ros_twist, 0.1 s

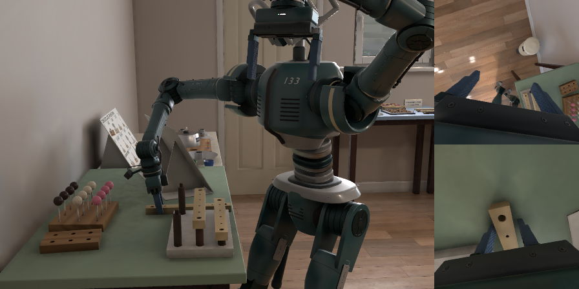R 323 -353 16, -14 9 -99, -55 -84 0, 46. L 451 352 508, 20 8 -98, 42 -91 1, 110. Base. Camera 1102 1010 567, -59 -78 -21, -80 60 -2

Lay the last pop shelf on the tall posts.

right_twist: {linear: {x: 0.001, y: 0.003, z: 0.005}, angular: {x: 0.00, y: 0.00, z: 0.00}}
right_gripper: {position: 0.026}
left_twist: {linear: {x: 0.000, y: 0.000, z: 0.000}, angular: {x: 0.00, y: 0.00, z: 0.00}}
left_gripper: {position: 0.110}
cmd_vel: {linear: {x: 0.000, y: 0.000}, angular: {z: 0.00}}
